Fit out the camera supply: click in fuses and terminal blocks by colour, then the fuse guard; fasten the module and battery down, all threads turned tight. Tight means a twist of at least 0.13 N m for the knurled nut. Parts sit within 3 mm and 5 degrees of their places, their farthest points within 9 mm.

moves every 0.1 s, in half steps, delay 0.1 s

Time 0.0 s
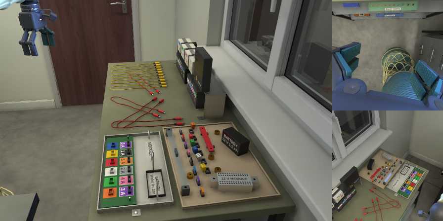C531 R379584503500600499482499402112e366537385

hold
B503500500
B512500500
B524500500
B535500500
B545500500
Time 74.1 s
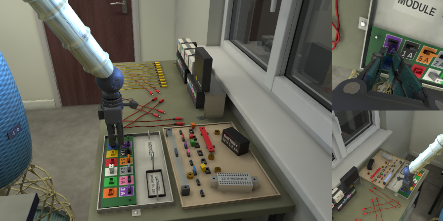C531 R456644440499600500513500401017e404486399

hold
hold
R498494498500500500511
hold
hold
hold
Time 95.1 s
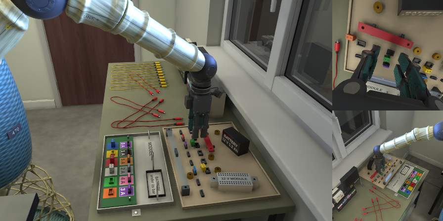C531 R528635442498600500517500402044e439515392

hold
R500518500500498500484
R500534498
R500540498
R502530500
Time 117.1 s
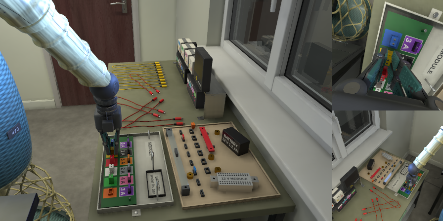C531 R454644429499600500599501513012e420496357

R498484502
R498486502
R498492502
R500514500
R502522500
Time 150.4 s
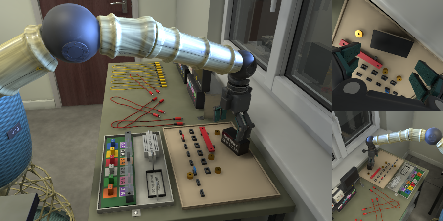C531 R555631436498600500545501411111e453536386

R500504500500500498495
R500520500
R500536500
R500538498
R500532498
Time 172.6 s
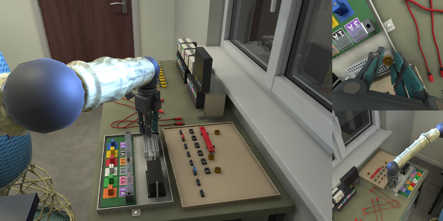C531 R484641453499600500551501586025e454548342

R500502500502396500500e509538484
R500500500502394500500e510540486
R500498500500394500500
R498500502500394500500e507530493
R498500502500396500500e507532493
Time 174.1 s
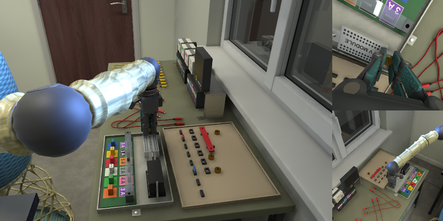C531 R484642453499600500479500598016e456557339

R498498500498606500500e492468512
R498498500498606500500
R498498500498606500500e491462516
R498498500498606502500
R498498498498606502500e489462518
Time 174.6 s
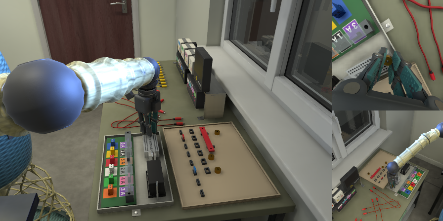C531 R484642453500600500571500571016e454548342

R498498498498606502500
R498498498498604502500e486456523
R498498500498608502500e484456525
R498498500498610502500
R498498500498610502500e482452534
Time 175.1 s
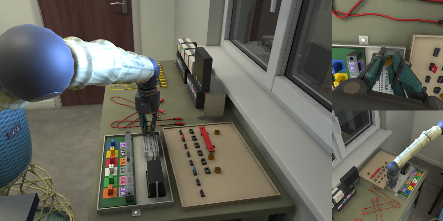C531 R484642453500600501598501479016e450537347

R498498500498610502500
R498498500498612502500e478450538
R498498500498612502500
R498498500498612502500e472448548
R498498500498610502500
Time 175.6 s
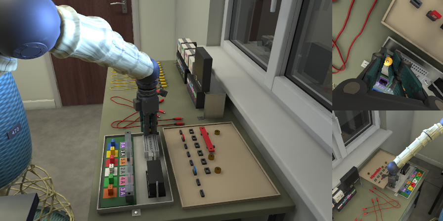C531 R484642453499600500531501405016e444523357

R498498500498610502500e467448555
R498498500498612502500
R498498502498612502500e463450565
R498498502498610500500e461454568
R498498502498610500500
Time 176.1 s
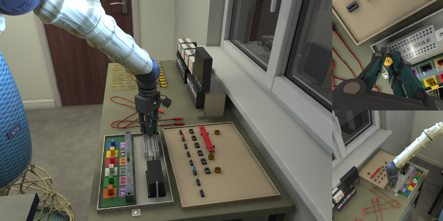C531 R484642452499600501434500425016e435509372

R498498502498610500500e457460579
R498498502498610500500
R498498502498604500500e459470578
R498498502498568500500
R498498502498526500500
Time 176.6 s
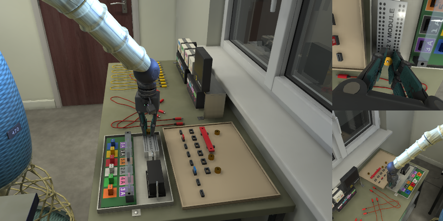C531 R484642452499600500401499514015e424499392

hold
hold
R500498502500498500510
hold
hold
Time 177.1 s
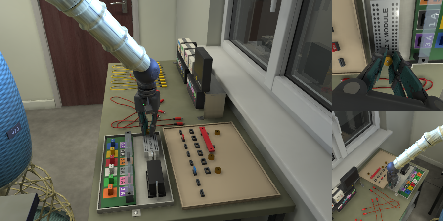C531 R484642452499600500402499519022e423498395

hold
R498500500500478500500
R498500500500436500500
R500500498500404500500e540528428
R502500498500392500500
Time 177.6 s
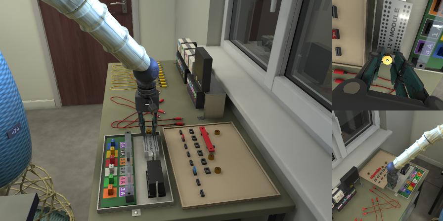C531 R484642453499600500401499488026e425500391

R502500500500390500500e545542421
R498500502500388500500
R500500500500388500500e542550428
R500500498500390500500
R500500498500390500500e538554437
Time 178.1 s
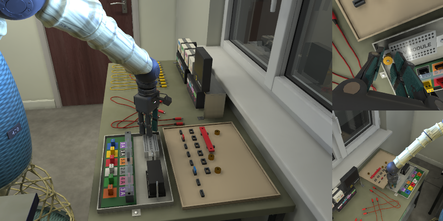C531 R484642453499600500461500408026e436511370

R498500500500390500500
R500502500500390500500e533556447
R500502500500390500500
R500500500500390500500e527556457
R498500500500390500500
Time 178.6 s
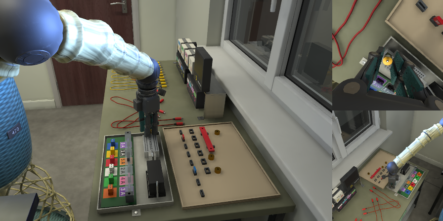C531 R484642452499600500559500420026e445525356

R500502500500390500500e522552466
R500500500500390500500
R500500500502390500500e519550470
R498500502502392500500
R500502500500394500500e515544479
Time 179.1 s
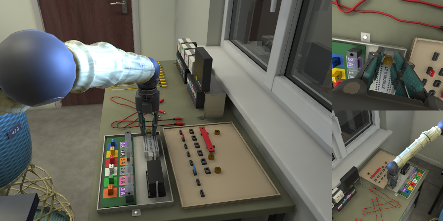C531 R484642453499600500600501510026e451539346

R500500500500394500500e513542481
R498500500500394500500e513544483
R500500500500394500500
R500502500500396500500e510536488
R500500502502394500500e510538486
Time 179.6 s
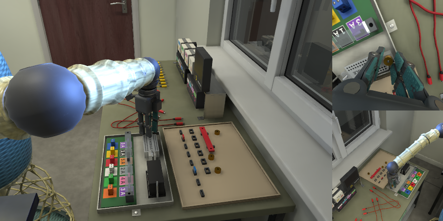C531 R484642453499600500546501589026e454550342

R500500500502394500500e510538488
R500500500502394500500e508532490
R498500502500394500500e507530493
R498500502500396498500e507530495
R500500500500400498500
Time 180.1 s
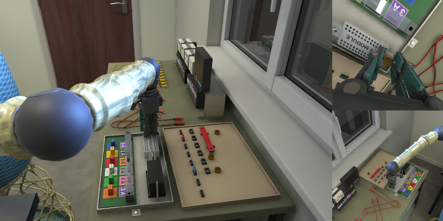C531 R484642453499600500451500587026e457559339

R500500500500432500500e503516495
R500500500500472500500
hold
R500498500500500500474
hold
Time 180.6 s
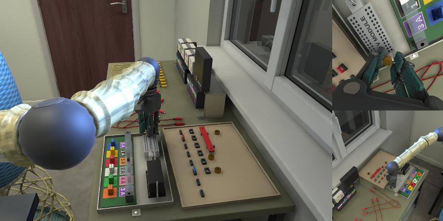C531 R484642453499600500421500561025e457563338

hold
hold
R500500500500504500500
R500500500500536500500e498492500
R500500500500576500500e497482505
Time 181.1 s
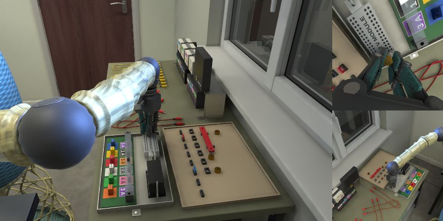C531 R484642453499600500423499564016e457563338

R498500500500598500500
R498500500500604500500e493470507
R498500500498604502500
R498500500498606502500e494472509
R498500500498606500500
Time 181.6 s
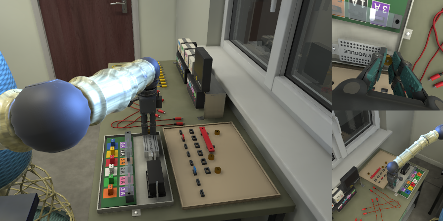C531 R484642453499600500505500600016e456556340

R498500500498606500500e492468512
R498500500498606500500
R498500498498604502500e489462516
R498500498498604502500e489464516
R498500498498606502500e489462518
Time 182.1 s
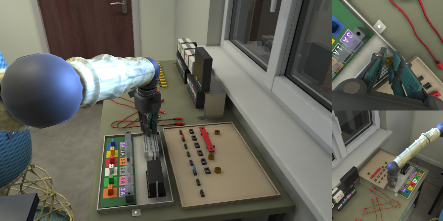C531 R484642453499600500586500551016e453546343

R498500500498608502500
R498500500498608502500e484456525
R498500500498610502500e484458525
R498500500498610502500
R498500500498612502500e480452534
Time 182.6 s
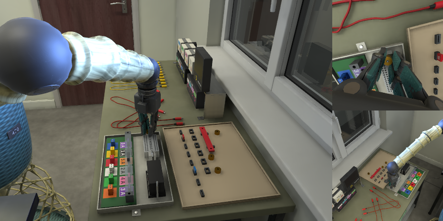C531 R484642453500600500589501453016e449535349

R498500500498612502500
R498500500498610502500e477450541
R498500500498610502500
R498500500498610502500e472450548
R498500500500612502500
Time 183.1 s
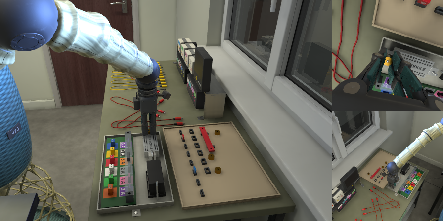C531 R484642453499600500505500400016e443521359

R498500500500610502500e466450559
R498500502498610502500e464452563
R498500502498610502500e463454567
R498500502498610500500e460456572
R498500502498610500500
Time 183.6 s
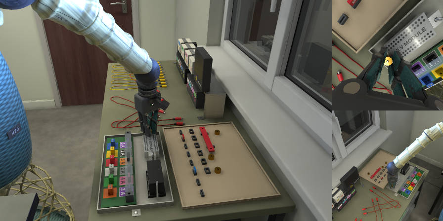C531 R484642452499600501416500445016e434507375

R498500502498610500500e457464581
R498500502498596500500
R498500502498554502500
R500500502498518502500
hold
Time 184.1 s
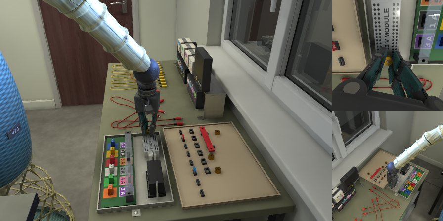C531 R484642452499600500402499519016e424499392

hold
R498500502500498500510
hold
hold
hold
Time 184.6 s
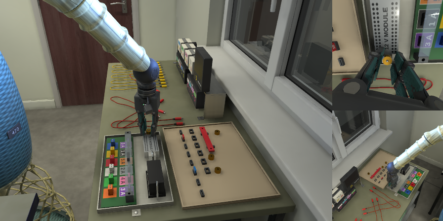C531 R484642453500600500402499519026e424499393

R500500500500486500500
R500500500500444500500e523516457
R500500500500408500500
R502500498500394500500e545538421
R500500498500390500500
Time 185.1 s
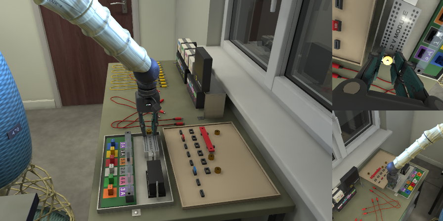C531 R484642453499600500404499472026e428502385

R500500500500390500500e544546427
R500500500500390500500
R500500500500390500500e539552436
R498502500500388500500
R500502498500390500500e533556443
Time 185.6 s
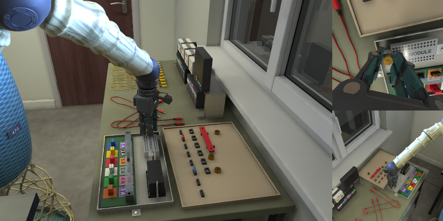C531 R484642453499600500476500403026e439514366

R500500500500390500500
R500500500500390500500e528556452
R498500500500390500500
R498502500500388500500e526554461
R500500500502390500500
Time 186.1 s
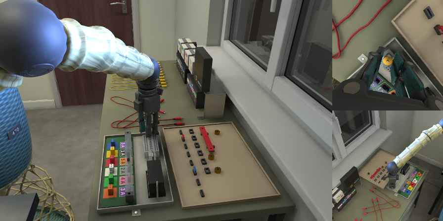C531 R484642452499600500572500430026e447529353

R500502500500392500500e519550470
R500502500500394500500
R498502500500394500500e516544477
R500498500502394500500
R500500500502396500500e513542481
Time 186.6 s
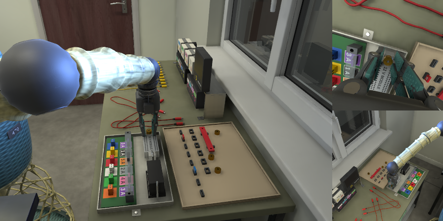C531 R484642453499600500597501524026e452542345

R500500502500396500500e513544483
R500500502500394498500
R500500500500394498500e510536486
R498500500500394500500
R500502500500396500500e508534488
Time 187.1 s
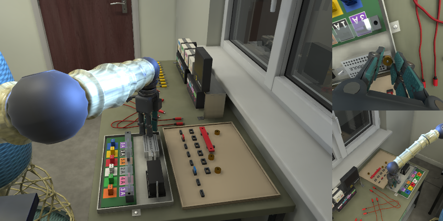C531 R484642453499600500534501594026e455552341

R500500500500394500500
R500500500500394500500e506530491
R500500502502396500500e506532491
R500502500500396500500e506532491
R500500500500420500500
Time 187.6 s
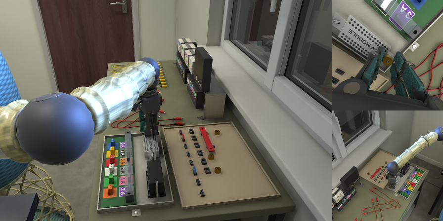C531 R484642453499600500440499580026e457561338

R500500500500460500500
hold
hold
R500498500500502500474
hold
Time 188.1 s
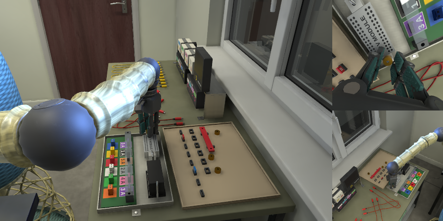C531 R484642453499600500420499561026e458563338

hold
R500500500
R500500500500524500500e500500500
R500500500500564500500
R500500500500592500500e495476505
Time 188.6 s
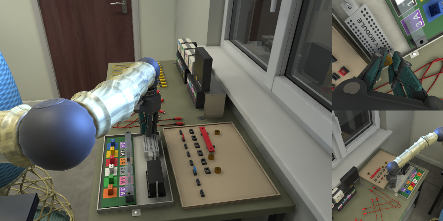C531 R484642453499600500430499571016e458563338

R500500500498604500500e495476507
R500500500498606500500
R500500500498606500500e494468509
R500500500498606500500
R500500500498606502500e492466512
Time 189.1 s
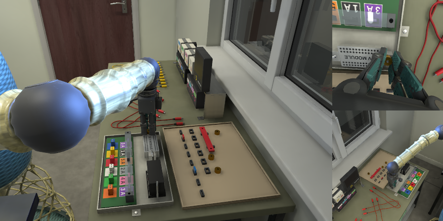C531 R484642453499600500519500598016e456556340

R500500498498606502500e492470512
R498500498498604500500
R498500498498606500500e489460516
R498500498498606502500
R498500498498606502500e487460521
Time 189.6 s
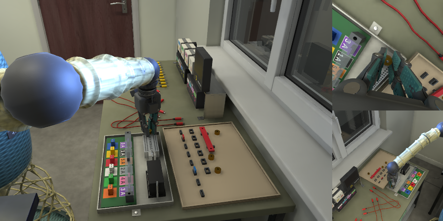C531 R484642453500600501593500538016e453546343

R498500498498606502500
R498500498498606502500e486458525
R498500498498606502500
R498500500498608502500e483456531
R498500500498612502500
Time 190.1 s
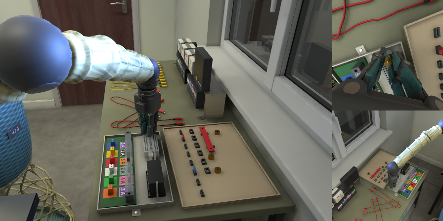C531 R484642453500600500582501443016e449534349

R498500500498612502500e478450536
R498500500498610502500
R498500500498610502500e472448546
R498500500498612502500e470450550
R498500500498612500500
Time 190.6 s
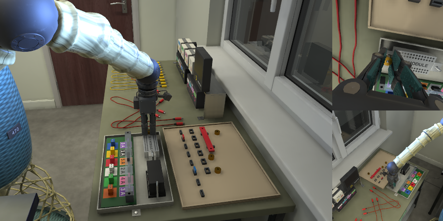C531 R484642453499600500492500400016e443521359

R498500500498610500500e466448561
R498500502498610500500
R498500502498610502500e462454570
R498500502498610502500
R498500502498610500500e459460576
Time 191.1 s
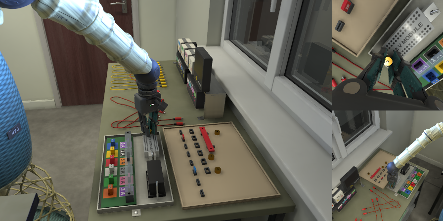C531 R484642452499600501410499456016e433507376

R498500502498606500500
R498500502498572500500
R498500502498530500500
hold
R500500502500498500500
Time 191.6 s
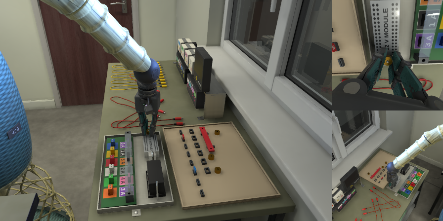C531 R484642452499600500402499519016e425500391

hold
R500500502500498500510
hold
hold
hold
